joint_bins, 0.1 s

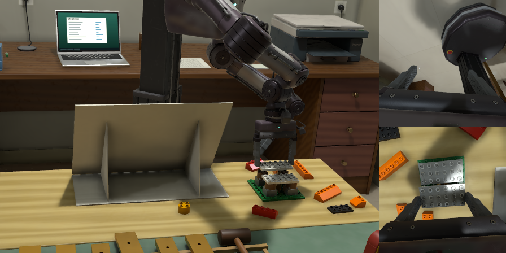R joints 65 41 -107 110 -70 -38 33, 343 -174 817, 11 -14 -98, -81 -59 -1, 95. L joints -12 -2 29 73 8 -91 -27, 185 349 643, -46 -19 -87, 21 -97 10, 110. Torso joints 812. Base. Camera 642 -1711 1472, -33 88 -34, 93 37 6

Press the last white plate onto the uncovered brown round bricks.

128 128 128 128 128 128 128 196 128 128 128 128 128 128 128 255 128 128 128 128
